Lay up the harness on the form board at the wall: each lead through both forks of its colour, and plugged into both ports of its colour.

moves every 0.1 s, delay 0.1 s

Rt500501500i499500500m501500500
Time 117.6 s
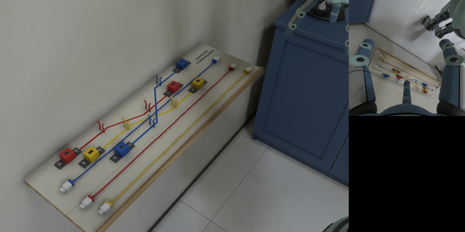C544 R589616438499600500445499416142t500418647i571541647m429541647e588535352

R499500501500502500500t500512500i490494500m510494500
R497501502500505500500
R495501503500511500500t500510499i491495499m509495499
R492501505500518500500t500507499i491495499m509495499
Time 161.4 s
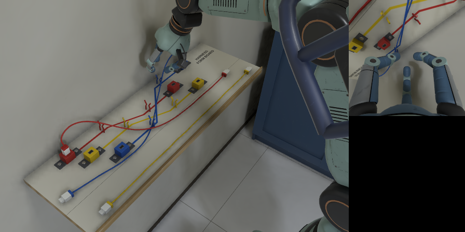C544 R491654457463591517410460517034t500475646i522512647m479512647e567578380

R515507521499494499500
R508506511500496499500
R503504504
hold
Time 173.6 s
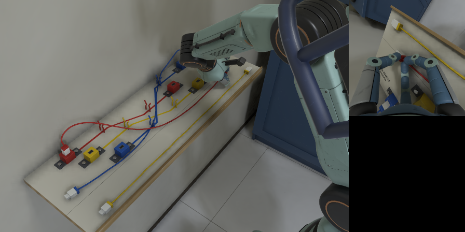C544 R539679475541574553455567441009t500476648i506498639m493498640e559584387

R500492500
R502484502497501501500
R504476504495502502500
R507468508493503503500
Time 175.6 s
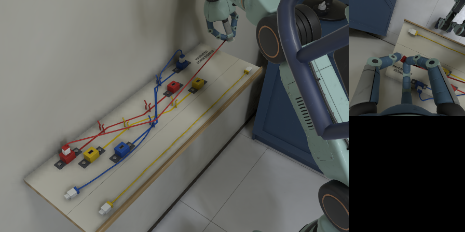C544 R541654492533594503433526431008t500477647i507502640m494502641e559601412

hold
R506499499
R510498494501502499500
R515495487501503500500
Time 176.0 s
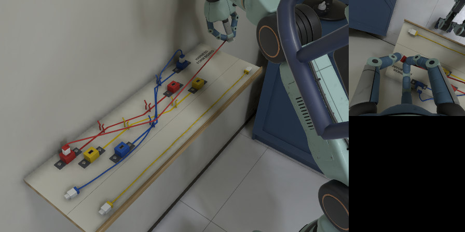C544 R542654491533594503433526430008t500477647i507502640m494502640e560600411

R520493480500504500500
R523490474500505499500
R524488472501505499500
R522486472501505499500
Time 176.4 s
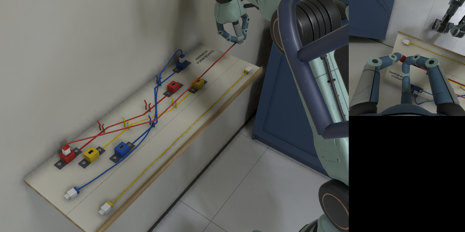C544 R549651482533594501429526434008t500477647i507500640m494501640e564590402

R519483473500505499500
R514481475500504500500
R511480477500504500500
R510480479499504499500
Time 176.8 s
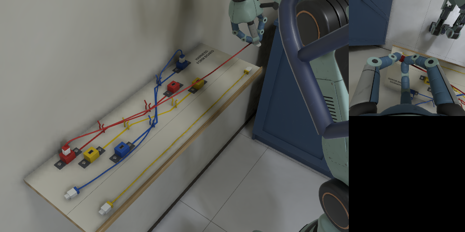C544 R557644471533594500425527439008t500476648i507498639m494498639e570581390

R509483483499503499500
R506489488500503500500
R504493492
R502496496
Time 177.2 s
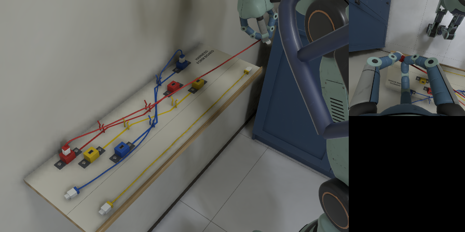C544 R561637463534594498422527443008t500476648i507498639m494498639e572577384

hold
hold
hold
hold
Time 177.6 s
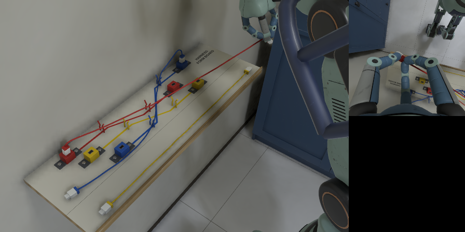C544 R561636462534594498422527444008t500476648i507498639m494498639e573577383

R497501504500499500500
R494502510500498500500
R489504517500497500500
R484505524500496500500
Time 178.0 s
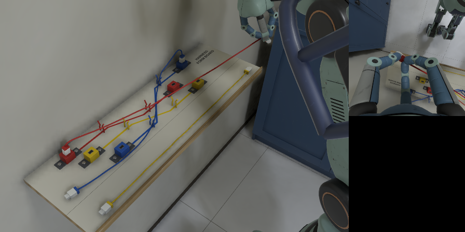C544 R560636464534594498423527442008t500476648i507498639m494498639e572578385

R480506531500494500500
R477508535500493500500
R477511535500493500500
R479514531500494500500
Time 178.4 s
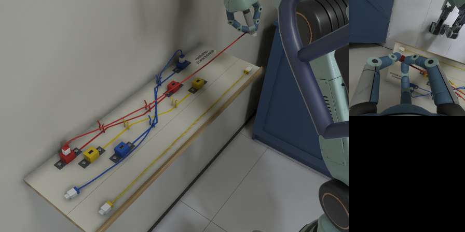C544 R552639477534594501428527436008t500476648i507498639m494498639e566586397

R483518526500496500500
R487521522501497500500
R492522516501498500500
R495520511
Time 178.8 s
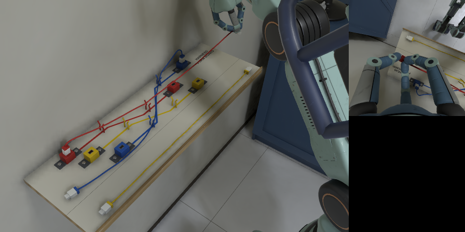C544 R544646489534594503432527431008t500476648i507498639m494498639e561598410

R497515507
R499510504
R500504501
R500501500
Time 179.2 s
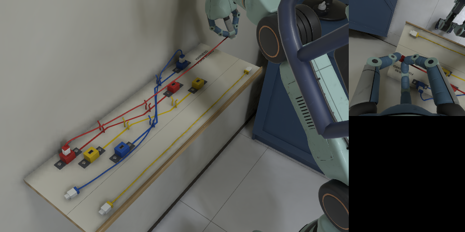C544 R542653492534594503433527431008t500476648i507498639m494498639e560601412

hold
hold
hold
hold
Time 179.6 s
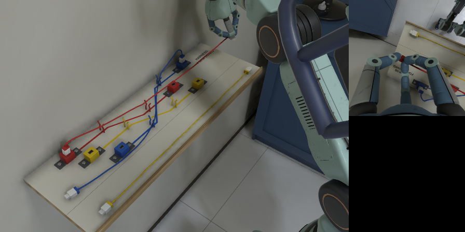C544 R542654492534594504433527431008t500476648i507498639m494498639e560601412

hold
hold
R498504503501500502500
R496509506502500503500
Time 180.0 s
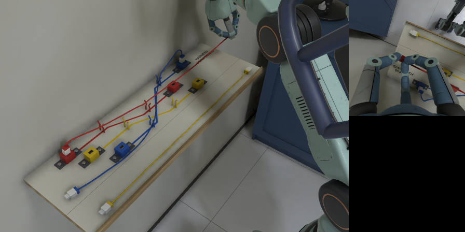C544 R542654492534594504433527431008t500476648i507498639m494498639e560601412

R496517507503500504500
R496523505504500504500
R497525501503500504500
R498524498502500503500
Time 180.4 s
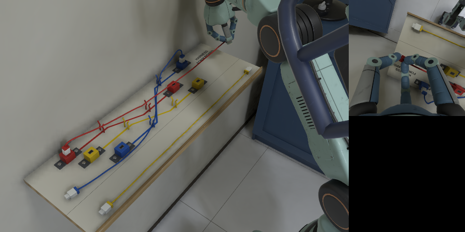C544 R540661495529595507431526432008t500476648i507498639m494498639e560600412

R499520495
R498515492
R495510494
R492507496
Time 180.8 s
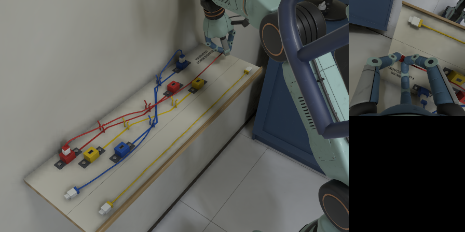C544 R540670493527596509430526433009t500476648i507498639m494498639e560598409

R490506497
R489504496
R492502495
R496500494
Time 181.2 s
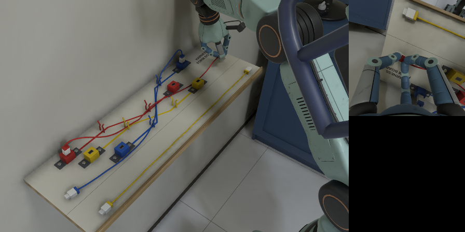C544 R536672491527596509431526433009t500476648i507498639m494498639e558599409

R498499496
hold
hold
hold
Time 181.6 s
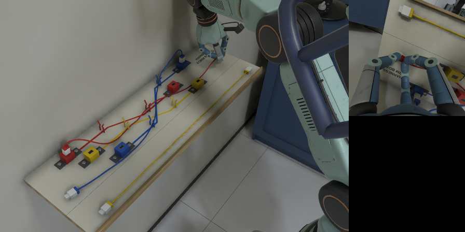C544 R534672490527596509431526433009t500476648i507498639m494498639e558598408

R504499502
R509497505
R512493507
R513488508
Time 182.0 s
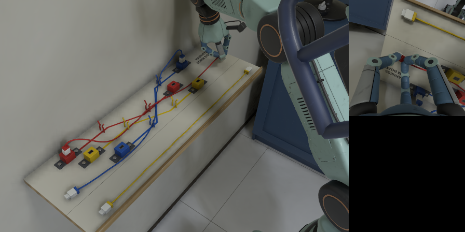C544 R537671491527596509431526433009t500476647i507498639m494498639e559598408

R511482507
R507477505
R503476505
R501480506
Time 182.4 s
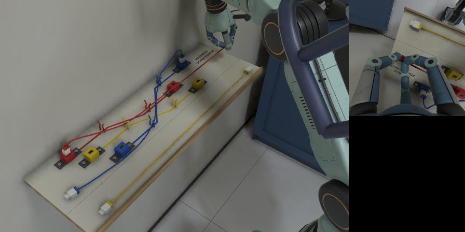C544 R541663494526596509430525433009t500476647i507498639m494498639e561597409

R496490509
R492500511
R492507509
R496508505
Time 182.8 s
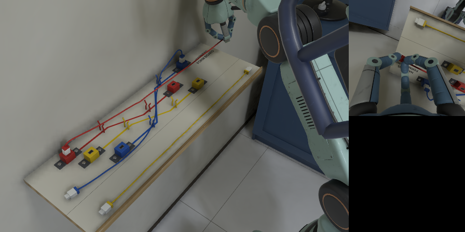C544 R539659498527596509431525433009t500476647i507498639m494498639e560601413

R499505501
R500502500
hold
hold
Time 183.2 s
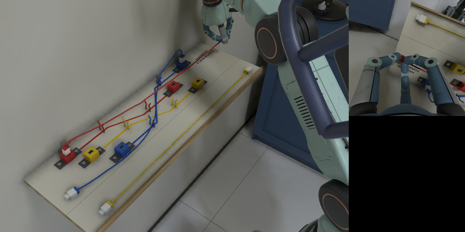C544 R538661498527596509431526433009t500476647i507498639m494498639e559603414

hold
hold
hold
R499504502502500502500
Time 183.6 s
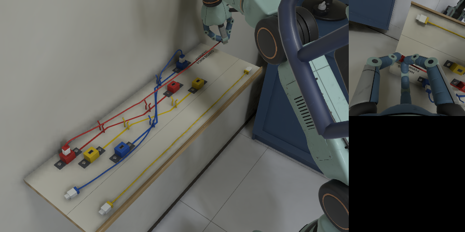C544 R538661498527596509431526433009t500476647i507498639m494498639e559603414

R497509504503500504500
R496514505503500504500
R495518504503500503500
R496520502
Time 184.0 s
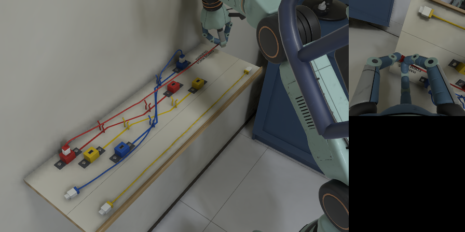C544 R537666500522597513429525434009t500476647i507498639m494498639e560602414

R496519499
R496513496
R497505494
R499501490
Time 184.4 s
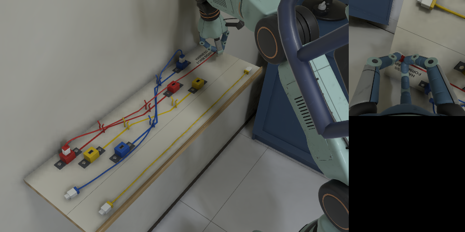C544 R535673499522597514429525434009t500476647i507497639m494498639e559602413

R501500487
R503499486
R503499486
R501499488
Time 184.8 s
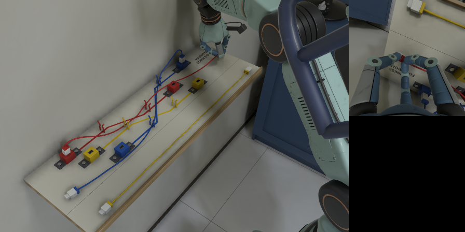C544 R536673494521597514429525434009t500476647i507497639m494498639e560598409

R500500492
R501500496
hold
hold
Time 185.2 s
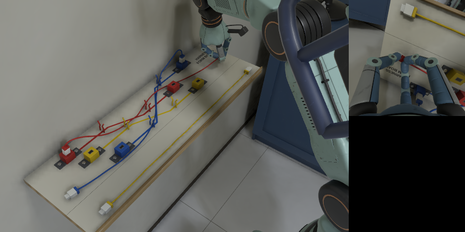C544 R536673491521597514429525434009t500476647i507497639m494498639e560595406

hold
R498499505
R495499510
R493499515
R492496518
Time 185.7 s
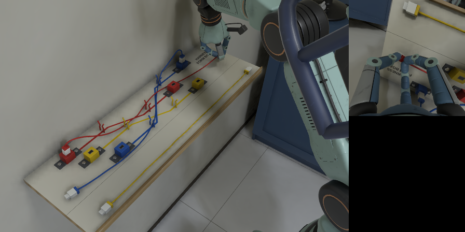C544 R535672493521597514429525434009t500476647i507497639m494498639e560597408

R496490516500500501500
R500485512501500502500
R503479508
R505477505
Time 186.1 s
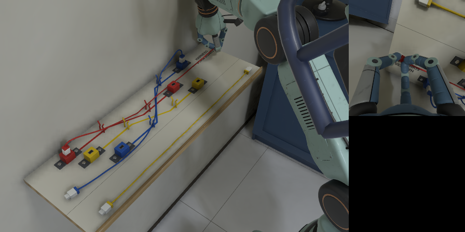C544 R533668500520597514429524434009t500476647i507497639m494498639e559602413

R509485500500500499500
R511496495
R511506492499500499500
R509513492
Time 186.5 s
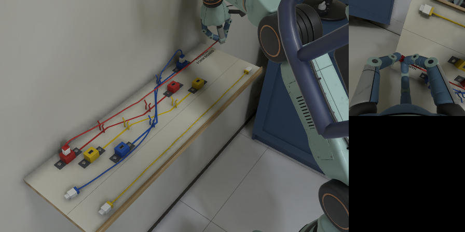C544 R536662500520597514429525434009t500476647i507497639m494498639e560600412

R504518495
R500520497
R499518499
R500514500
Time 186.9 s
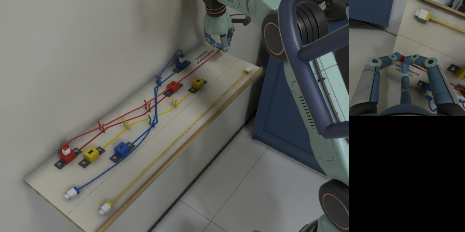C544 R539669497521597513429525434009t500476647i507497639m494498639e561598410

R500507500
hold
hold
hold
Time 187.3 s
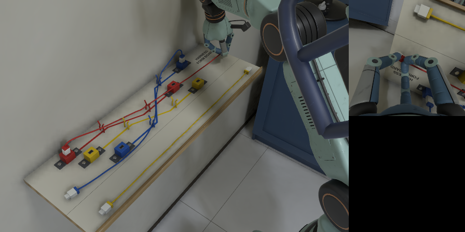C544 R539673497521597513429525434009t500476647i507497639m494498639e561599411

hold
R499500499
R498500496
R498500493
R499499491
R500500490
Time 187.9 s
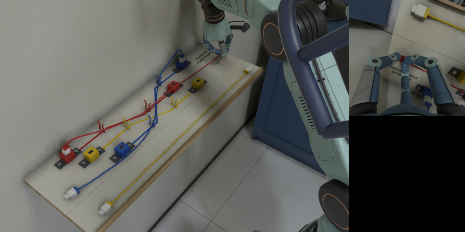C544 R538673496521597513429525434009t500476647i507497639m494498639e561597409

R499500490
R496500491
R494500493
R494500496
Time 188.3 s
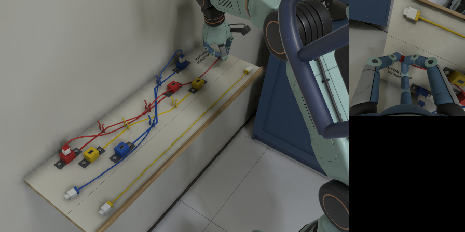C544 R537673491521597513429525434009t500476647i507497639m494498639e561595406

R495500498
R497500499
hold
hold
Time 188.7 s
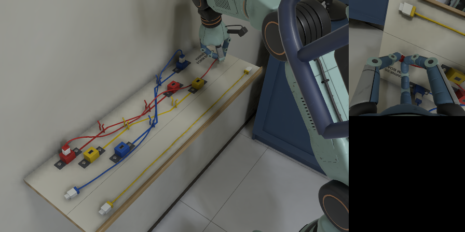C544 R535673490521597513429525434009t500476647i507497639m494498639e560595405

R500496500
R498492499500501501500
R492487496500504504500
R486482493500507507500
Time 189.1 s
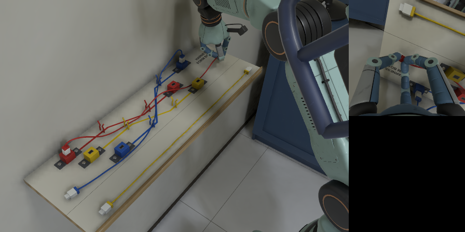C544 R535671490521597513428524434009t500476647i507497639m494498639e560594405

R477478488499513511500
R469477484498518515500
R464476482496520517500
R462476481494522519500
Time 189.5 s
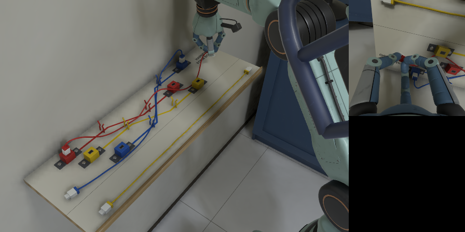C544 R525662485507599510415511449009t500476647i507497639m494498639e561592402

R463478483492524520500
R466478485490525520500
R469478487488526520500
R471480489486526520500
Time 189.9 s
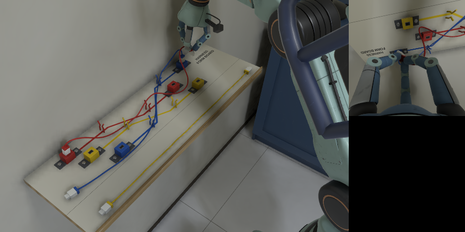C544 R508652477481598501403481483009t500476647i507497639m494498639e562590400

R475486489484524519500
R479493489484522517500
R484505487485518514500
R491516486488513511500
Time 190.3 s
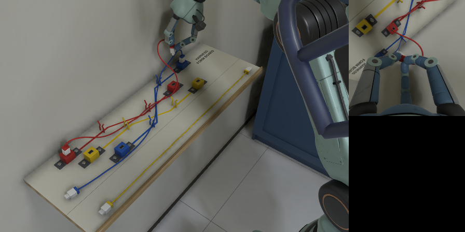C544 R496645472453588492413457525009t500476647i507497639m494498639e564588399

R499524485491509507500
R506527485495505504500
R510525486498502502500
R511520487499500501500
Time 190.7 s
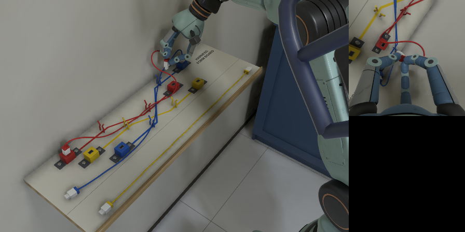C544 R494654465442581488424452544009t500476647i507497639m494498639e566585395

R509513491
R506508495
R503504497
hold
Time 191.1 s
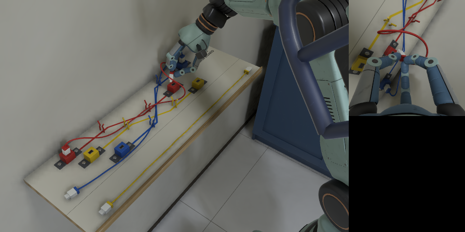C544 R498660461441580487425451544009t500476647i507497639m494498639e567583393

hold
hold
hold
R501500502500502498500
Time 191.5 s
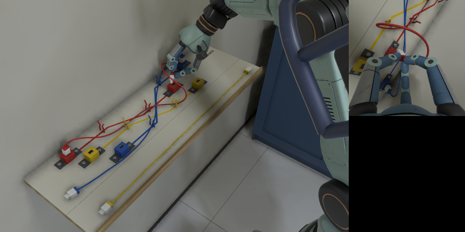C544 R498661461441580487424452544009t500476647i507497639m494498639e567583393

R503498504500506497500
R505496507499511495500
R507495510499515492500
R508494514499519490500
